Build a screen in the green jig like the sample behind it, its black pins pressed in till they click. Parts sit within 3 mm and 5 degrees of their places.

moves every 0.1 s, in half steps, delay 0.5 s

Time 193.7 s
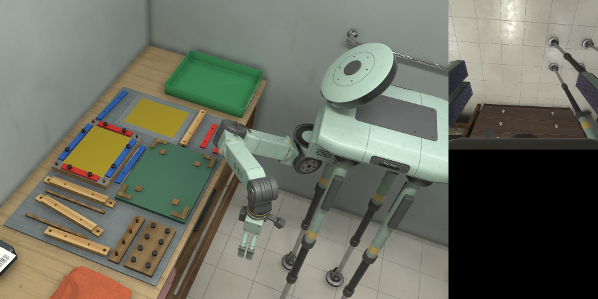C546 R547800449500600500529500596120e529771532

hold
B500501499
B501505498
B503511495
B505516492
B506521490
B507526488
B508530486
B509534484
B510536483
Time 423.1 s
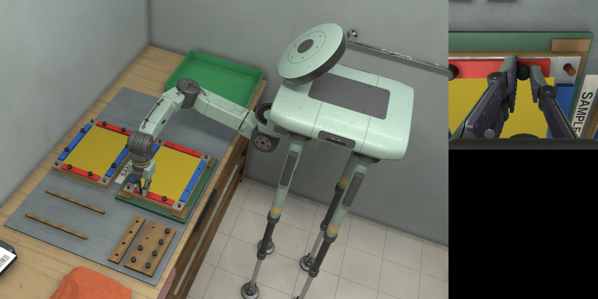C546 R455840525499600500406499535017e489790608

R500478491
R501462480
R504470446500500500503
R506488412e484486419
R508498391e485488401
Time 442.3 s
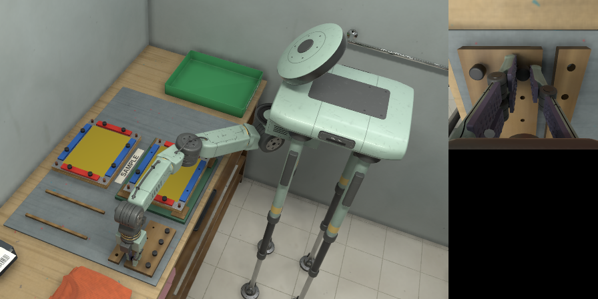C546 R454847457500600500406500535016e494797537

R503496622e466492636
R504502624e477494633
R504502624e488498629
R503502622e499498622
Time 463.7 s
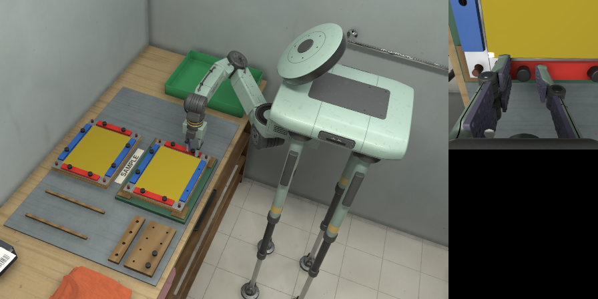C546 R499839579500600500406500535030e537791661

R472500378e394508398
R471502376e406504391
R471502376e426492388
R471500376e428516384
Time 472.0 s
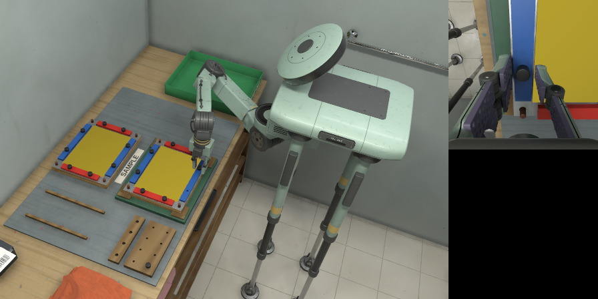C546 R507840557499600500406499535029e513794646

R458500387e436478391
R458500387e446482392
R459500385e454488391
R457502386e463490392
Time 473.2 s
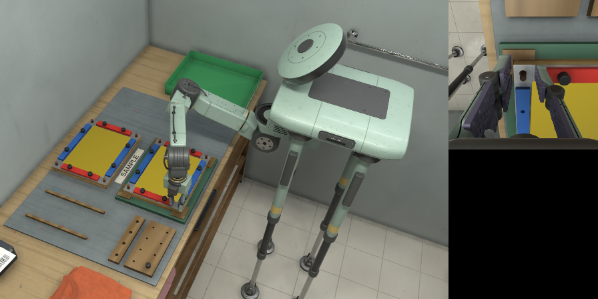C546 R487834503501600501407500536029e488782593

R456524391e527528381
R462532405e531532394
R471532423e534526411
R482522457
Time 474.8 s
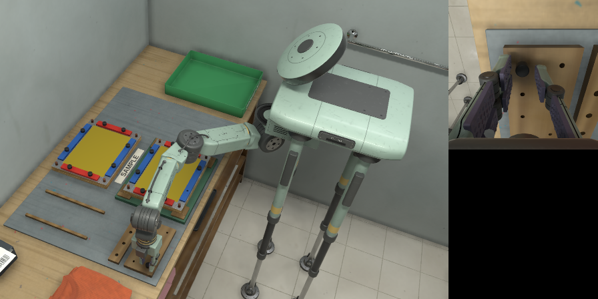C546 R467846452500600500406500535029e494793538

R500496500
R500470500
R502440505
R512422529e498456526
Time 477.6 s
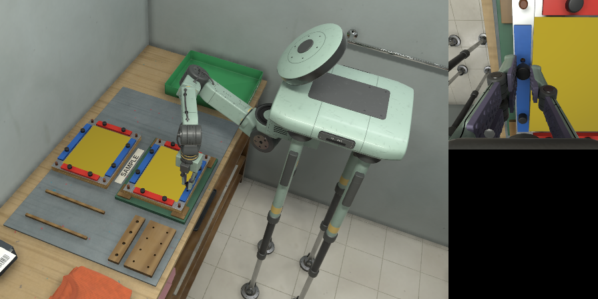C546 R496831529500600500406500535016e496782619

R500516500
R500520500
R500518500
R500520500
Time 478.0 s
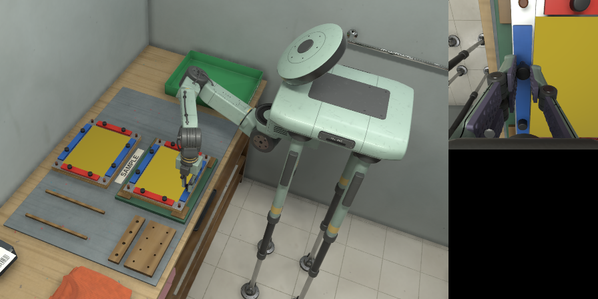C546 R496835529500600500406500535016e496784619

R500524500
hold
hold
R500512500
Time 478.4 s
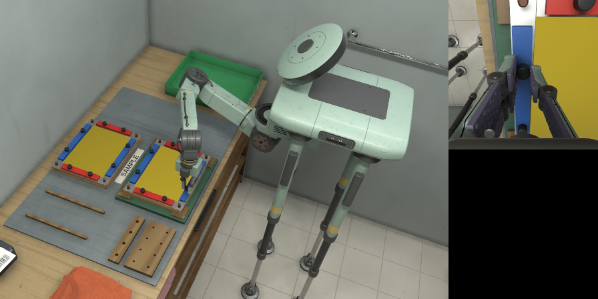C546 R496838529500600500406500535016e495785619

hold
hold
R500508500
R500504500501500498512
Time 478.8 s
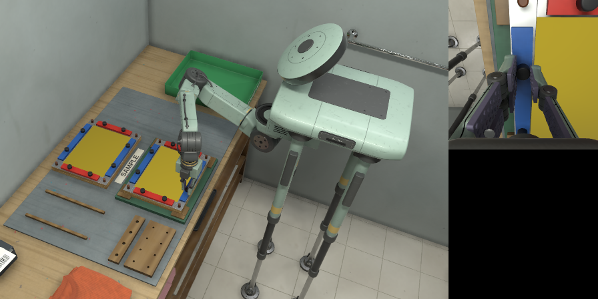C546 R496839529499600500406499535016e495786620

hold
R500502500
hold
R500494500
R500468500e506480501
R499436502e512466499
R501406507e517458502
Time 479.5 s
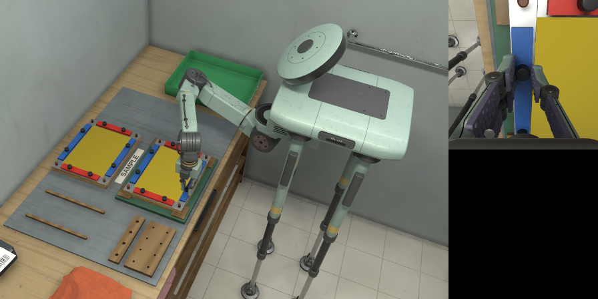C546 R496840529500600500406500535022e495787619

R500388516500502500540e522454505
R502390530500518500540e532452517
R504408543500536500540e540456531
R504440552500552500540e550460542
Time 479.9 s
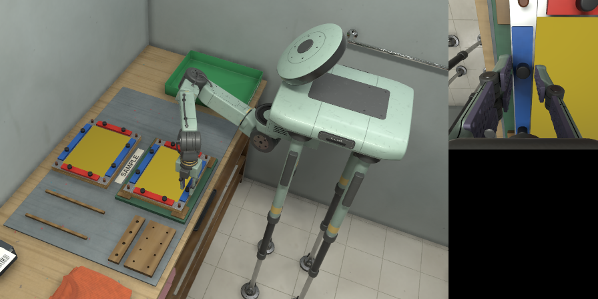C546 R496837529500600500406500535028e495785619

R505466555501564498540e556464548
R504486556501568498540e543490548
R505494559501570498540e534508547
R505500564501566498540
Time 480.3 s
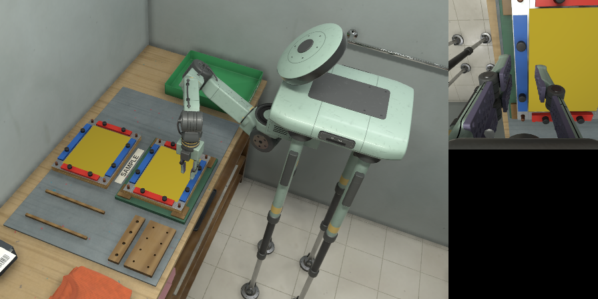C546 R496815533500600499408500540032e500775621

R504500561500558500540
R503500540502536501538
hold
hold
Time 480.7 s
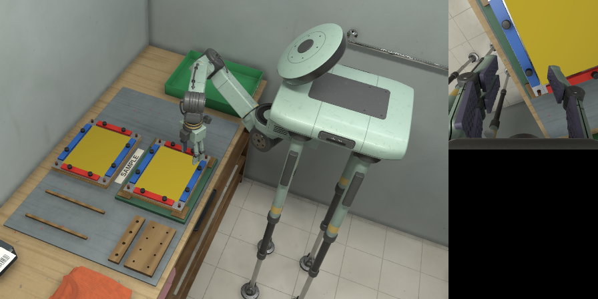C546 R498806544500600499434500575065e511769631

hold
hold
hold
hold
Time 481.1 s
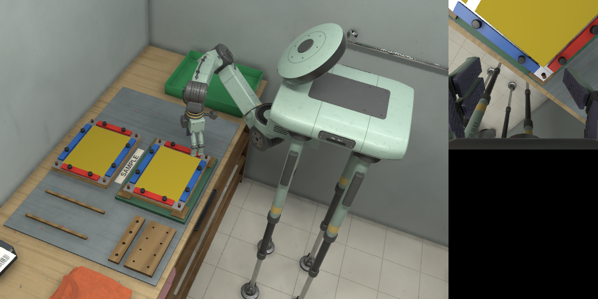C546 R498806556500600499469501595100e520770641

hold
hold
hold
hold
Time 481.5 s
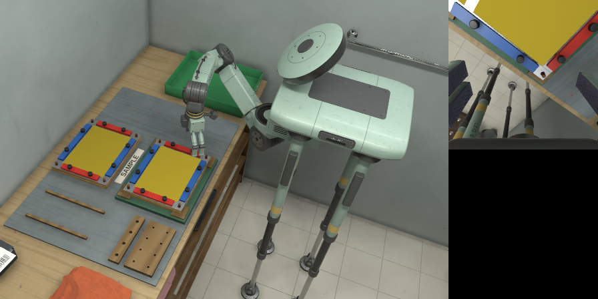C546 R498806556500600500469500595120e520770640

hold
hold
hold
hold
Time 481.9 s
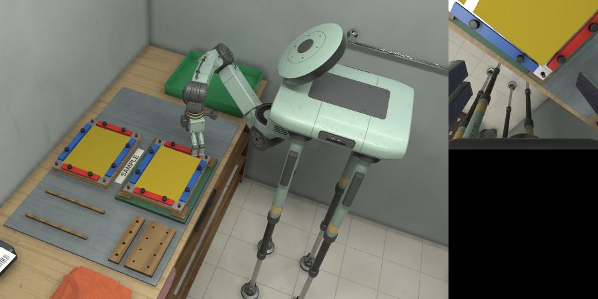C546 R498806556500600500469500595120e520770640

hold
hold
hold
hold
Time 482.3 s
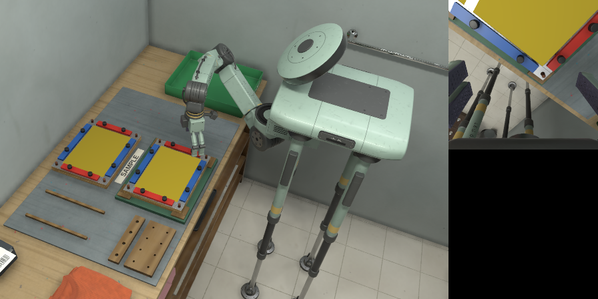C546 R498806556500600500469500595120e520770640

done
